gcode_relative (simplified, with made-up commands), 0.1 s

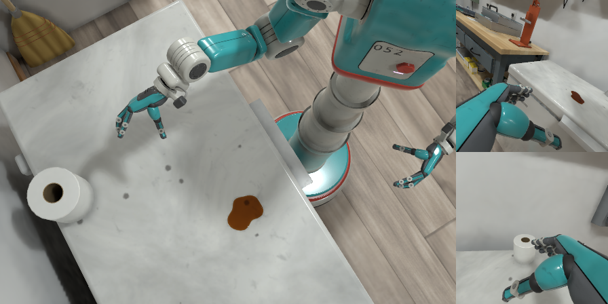R 277 -396 1068, 75 10 -65, 24 -96 13, 63, tips 10 -8 81, 14 69 82, 3 70 83, -8 70 80, -19 69 68. L 182 107 945, 20 -93 -31, -96 -25 14, 63, tips 10 8 81, 14 -69 82, 3 -70 83, -8 -70 80, -19 -69 68. Camera 448 -182 1865, -22 -6 -97, -25 97 -1

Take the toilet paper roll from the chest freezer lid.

T2 G91 G1 X0.1 Y-0.2 Z-8.5
